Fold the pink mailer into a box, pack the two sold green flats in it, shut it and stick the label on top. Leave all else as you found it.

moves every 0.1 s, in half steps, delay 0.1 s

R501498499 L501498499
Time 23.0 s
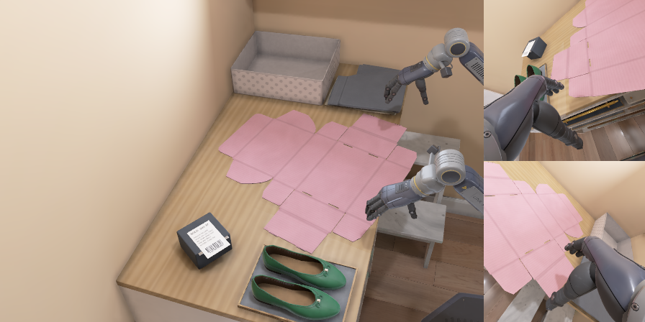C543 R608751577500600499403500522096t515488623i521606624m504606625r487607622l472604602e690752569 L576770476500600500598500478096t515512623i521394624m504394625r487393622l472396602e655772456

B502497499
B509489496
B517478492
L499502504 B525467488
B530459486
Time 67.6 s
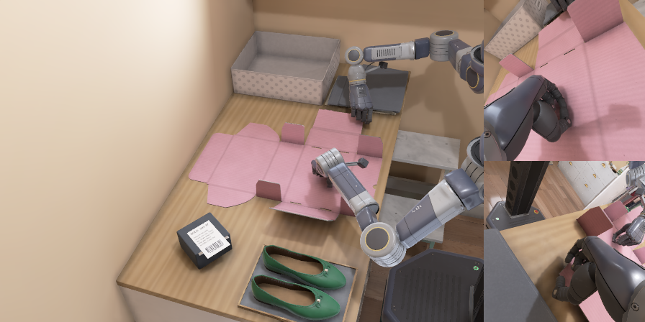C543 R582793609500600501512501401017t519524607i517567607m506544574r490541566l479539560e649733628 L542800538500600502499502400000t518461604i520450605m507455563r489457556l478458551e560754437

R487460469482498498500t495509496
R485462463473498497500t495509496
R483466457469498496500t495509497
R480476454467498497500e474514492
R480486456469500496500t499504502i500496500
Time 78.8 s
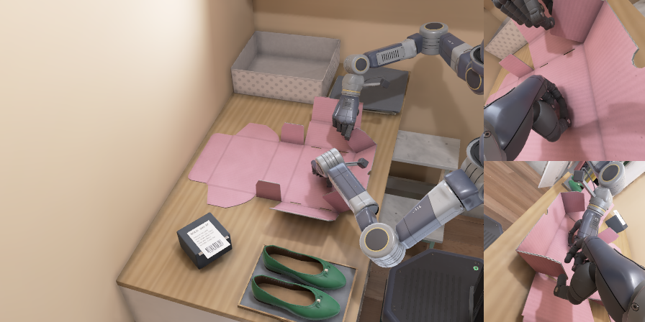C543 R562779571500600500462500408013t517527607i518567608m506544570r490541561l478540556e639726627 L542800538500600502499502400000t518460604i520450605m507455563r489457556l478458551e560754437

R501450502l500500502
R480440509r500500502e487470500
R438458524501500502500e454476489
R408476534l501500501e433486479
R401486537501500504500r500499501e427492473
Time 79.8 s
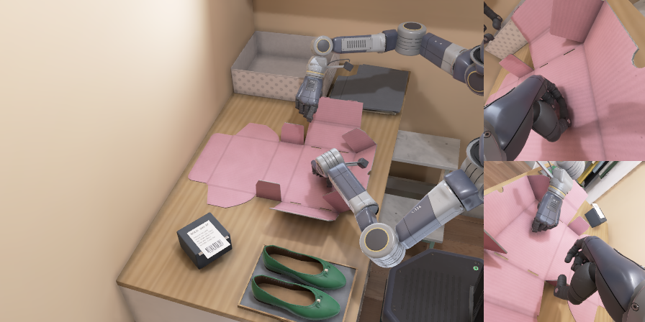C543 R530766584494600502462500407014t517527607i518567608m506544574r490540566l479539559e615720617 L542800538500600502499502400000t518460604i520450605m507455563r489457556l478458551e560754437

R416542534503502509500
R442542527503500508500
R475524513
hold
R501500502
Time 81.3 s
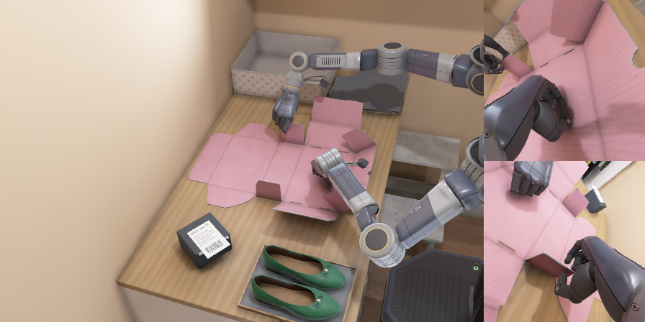C543 R511783590487599505462500407008t517531605i518564606m506544573r490540565l479539559e599726602 L542800538500600502499502400000t518460604i520450605m507455563r489457556l478458551e560754437

Rt500499501i500499501m500500501r500500501l500500501
Rt500502501i500496501m500500501
Rt500503501i500496501
Ri500495500
Rt500503500i500495500
Rt500503500i500495500
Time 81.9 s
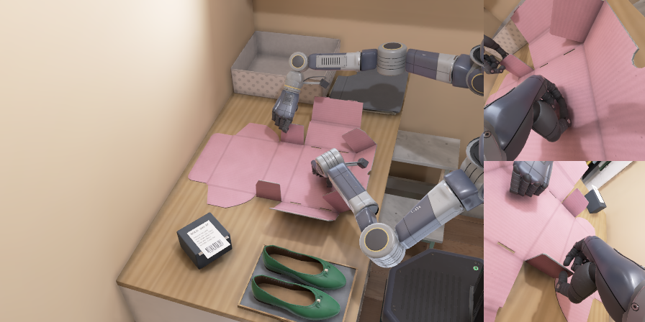C543 R511783590487599505462500408001t517534607i518558608m506543574r490540566l479539559e599726602 L542800538500600502499502400000t518460604i520450605m507455563r489457556l478458551e560754437

Ri500495500
Rt500502500i501495500
Rt500503500
hold
Rt501502497i501496497m500500499r500500499
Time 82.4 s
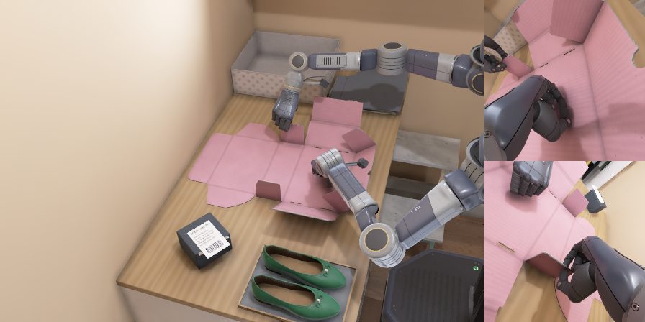C543 R511783590487599505462500408000t517537607i519553609m506543574r490540566l479539559e599726602 L542800538500600502499502400000t518460604i520450605m507455563r489457556l478458551e560754437

Rt501506495i501492495m500500497r500500497l500500497
Rt502510493i502489492l501500497
R501498497i502490493m500500497r500500497
R507494495t501512494i502489493m500500497r500500497l501501498
R513490495503500501500m500500497l500500498
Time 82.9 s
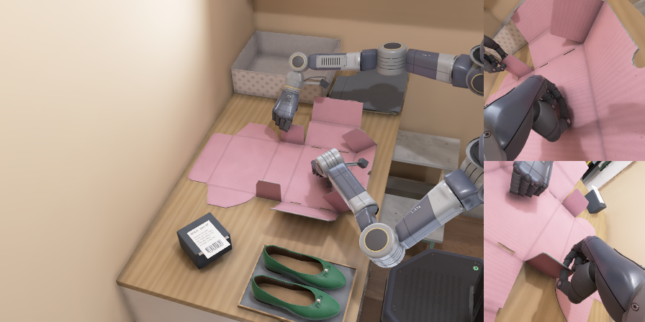C543 R511783590487599505462500407000t518537606i519551608m507543571r490540563l479539556e599727602 L542800538500600502499502400000t518460604i520450605m507455563r489457556l478458551e560754437

R517488494t501511494m500500497r500500497l500500498
R523486492501500504500m500500497r500500497l500500498
R528486490503500508500
R534486488503500509500m500500497r500501497l500501498
R542486485506500511500
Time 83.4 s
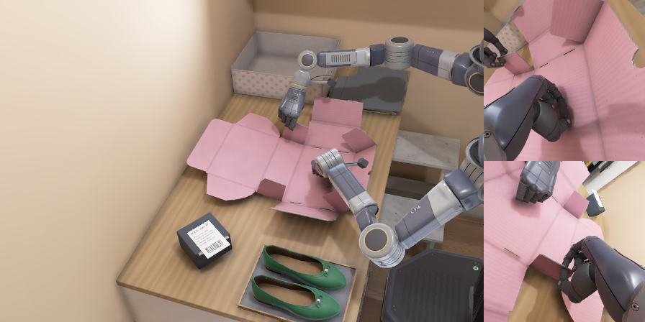C543 R517779587481598507462500407000t517538606i520552608m507544566r490540558l479540553e610727612 L542800538500600502499502400000t518460604i520450605m507455563r489457556l478458551e560754437

R547488483507500513500e558496543
R553494481505500515500m500501498r499501499l500501499e561494542
R557500480505500515500e564502537
R558508478507500514500
R556516478508500516500m500501499r500502499
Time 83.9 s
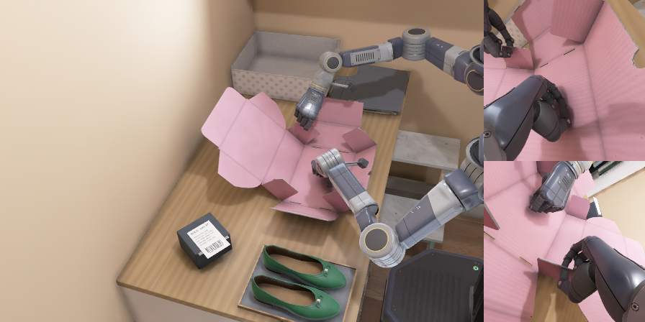C543 R528778584469594513462500408000t517538606i520552608m507545563r490542557l478541552e623727621 L542800538500600502499502400000t518460604i520450605m507455563r489457556l478458551e560754437

R556524478508500516500
R550530480505500515500
R543532483504500511500e544514510
R535534486e532512506
R528534488e520512502
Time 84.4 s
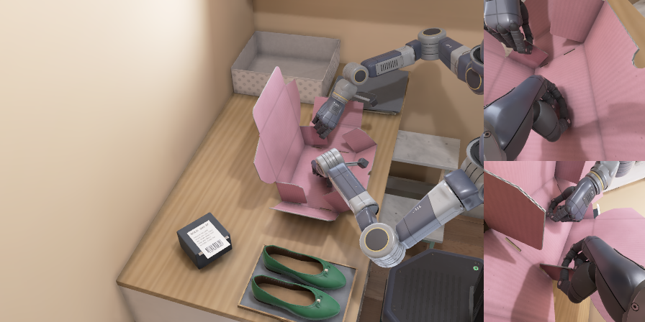C543 R541785579456588518461500408000t517538606i520552608m507545563r490543556l478541551e640732627 L542800538500600502499502400000t518460604i520450605m507455563r489457556l478458551e560754437

R519528493e511508500 L502520493t501490496i501508497l501501500
Re506508500 L502506493t501496499i500501500m500499503r500501504l501502502
L502476495496498499500t500506501i498490502m500500506r501502508l501502506
R502506499502500499500 L503436497t499516502i497483502m500503509r500501506l501502507
L502404495i498483501m499501508e476452498
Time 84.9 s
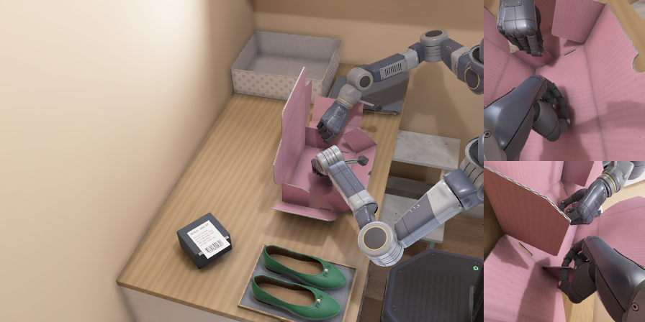C543 R543788578457588518462500408000t517538605i520552608m507545563r490543556l478541551e642733627 L542797538501600500500500400000t518462605i519445607m507455567r490459561l478460555e560753437

L506398487498502501500i498489500r500500502l500501503e475444494
Rt503510495i502488492 L507402476496506501500t500504500i499495500r500500502e480446490
L506408462492508501500m500500501e485448486
L505418447488512502500r500500501e489448481
L506430432486514503500r500501501e495452474
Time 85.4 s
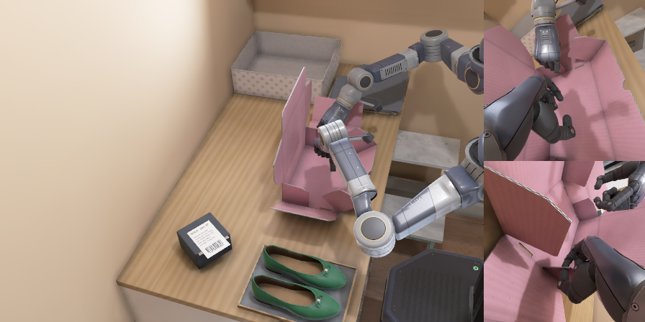C543 R543788578457588518462500408000t517538606i519552608m507545563r490543556l478541551e642733627 L543770531499600496495496400018t517476607i517430608m506456574r490459565l478461559e554739435

L506446421484518502500e502458463
L506460413480520503500
L505474407478520504500
L504488403477522502500
L503508406477522502500e520488455
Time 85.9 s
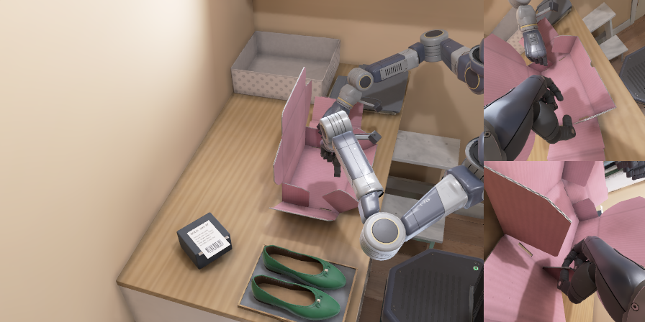C543 R543788578457588518462500408000t517537606i519552608m507545563r490543556l478541551e642733627 L544759508493598479479478405018t517476607i517430608m506456574r490460566l478461559e555728425

L503530412480520503500e523496458
L503532435484514502500
L502518470
L500504494498502501500
L503500501
